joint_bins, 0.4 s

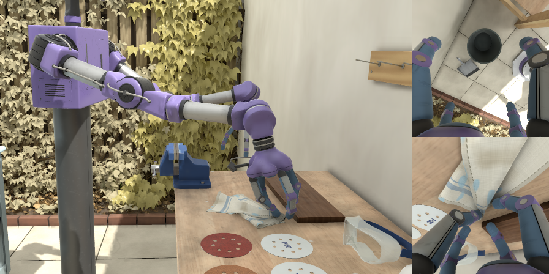R joints 67 18 21 31 -85 -21, 831 -523 912, 28 -10 -96, 85 49 20, 22, tips 0 -10 179, 47 0 179, 0 32 177, -47 0 179. L joints 49 0 55 47 -131 137, 737 258 892, 0 0 -100, 0 -100 0, 195, tips 0 110 179, 110 0 179, 0 -110 179, -110 0 179. Camera 717 -1598 1354, -9 97 -22, 99 10 3

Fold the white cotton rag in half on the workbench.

135 128 126 132 117 129 45 128 128 128 128 128 128 128 136 129 128 128 128 128 128 128 128 128 128 255 128 128 128 128 128 128 128 128 128 128 128 128
